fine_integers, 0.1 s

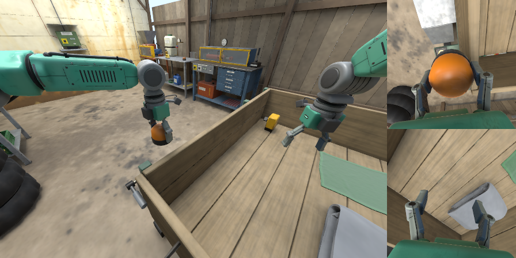R 456 -363 913, 0 0 -100, -17 -98 0, 90. L 523 125 906, 0 0 -100, -64 -77 0, 76. Base. Camera 132 0 1210, 82 1 -58, 1 -100 0
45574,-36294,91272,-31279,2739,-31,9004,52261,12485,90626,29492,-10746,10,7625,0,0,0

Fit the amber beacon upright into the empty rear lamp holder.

45582,-36300,91290,-31284,2740,-29,9000,54840,16947,89683,29527,-10742,49,6800,3,-21,-1
